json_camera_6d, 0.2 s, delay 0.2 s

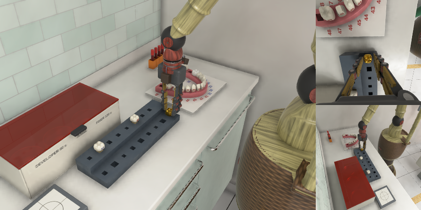R 48 7 1113, -1 82 58, 81 34 -47, 37. Camera 710, 0 -82 -58
{"arm": {"position": [0.048, 0.007, 1.113], "rotation": [0.582, -0.465, 0.667, 0.813, 0.342, -0.471], "gripper": 0.037}}

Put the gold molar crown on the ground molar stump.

{"arm": {"position": [0.048, 0.017, 1.120], "rotation": [0.582, -0.465, 0.667, 0.813, 0.342, -0.471], "gripper": 0.037}}
